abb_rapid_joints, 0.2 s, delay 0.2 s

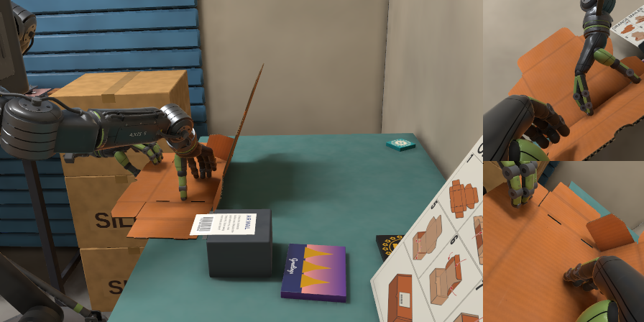R joints 67 16 -87 68 95 -47 -42, 515 37 795, 1 2 -100, 12 99 2, 96, tips 15 -13 123, 21 105 124, 4 107 125, -12 107 122, -28 105 102. L joints -33 11 -7 116 -31 5 37, 374 159 789, 73 -19 -66, -65 15 -75, 48, tips 15 -15 124, 21 -78 125, 4 -78 125, -12 -79 122, -28 -81 109. Torso joints 417. Base. Camera 759 -1042 1297, -10 92 -38, 99 9 -5
T_ROB_R: MoveAbsJ [66.7,16.4,-86.7,67.8,95.2,-46.7,-42.4], vmax, fine, tool0;
T_ROB_R: g_MoveTo 96.0;
T_ROB_R: Set_thumb [15.5,-12.6,122.7];
T_ROB_R: Set_index [21.4,105.1,124.4];
T_ROB_R: Set_middle [4.5,106.6,125.0];
T_ROB_R: Set_ring [-12.3,107.3,121.6];
T_ROB_R: Set_little [-28.4,104.7,101.9];
T_ROB_L: MoveAbsJ [-33.1,10.7,-6.7,115.8,-31.5,5.0,37.1], vmax, fine, tool0;
T_ROB_L: g_MoveTo 48.2;
T_ROB_L: Set_thumb [14.5,-14.9,124.2];
T_ROB_L: Set_index [21.0,-78.0,125.1];
T_ROB_L: Set_middle [4.0,-78.3,125.2];
T_ROB_L: Set_ring [-12.1,-78.8,121.7];
T_ROB_L: Set_little [-27.8,-80.7,109.3];
Set_torso [416.9];
Set_base [0.0,0.0,0.0];

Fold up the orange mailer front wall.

T_ROB_R: MoveAbsJ [66.6,16.4,-86.6,67.7,95.3,-46.7,-42.6], vmax, fine, tool0;
T_ROB_R: g_MoveTo 95.7;
T_ROB_R: Set_thumb [15.3,-12.5,122.7];
T_ROB_R: Set_index [21.4,105.6,124.5];
T_ROB_R: Set_middle [4.0,106.8,125.2];
T_ROB_R: Set_ring [-12.5,107.4,121.3];
T_ROB_R: Set_little [-28.2,104.9,102.2];
T_ROB_L: MoveAbsJ [-26.5,25.7,-16.0,126.5,-28.3,-19.4,44.4], vmax, fine, tool0;
T_ROB_L: g_MoveTo 48.3;
T_ROB_L: Set_thumb [15.1,-15.2,124.2];
T_ROB_L: Set_index [20.9,-77.5,125.0];
T_ROB_L: Set_ring [-12.3,-79.2,121.9];
T_ROB_L: Set_little [-27.8,-80.2,109.3];
Set_base [-0.2,-0.1,0.0];
